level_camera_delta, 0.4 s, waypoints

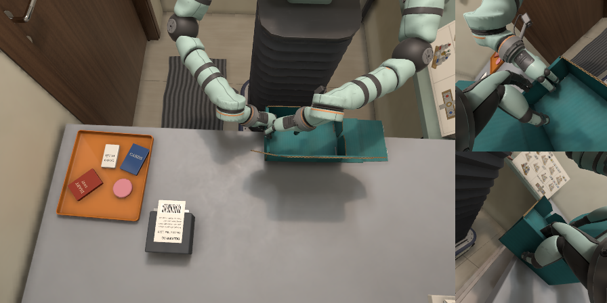R 112 899 399, 10 99 0, 99 -10 -3, 4, tips 13 30 103, 20 46 105, 3 47 104. L 153 836 353, 11 99 1, 99 -11 1, 64, tips 13 -1 104, 18 -79 105, 4 -77 105. Base. Camera 1779, -1 94 33, 100 1 0

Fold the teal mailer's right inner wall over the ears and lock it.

R500502500500500500496t500500500i498496498m501500499 L503513500500500494499t500500500i501502502m500501500 B500500500
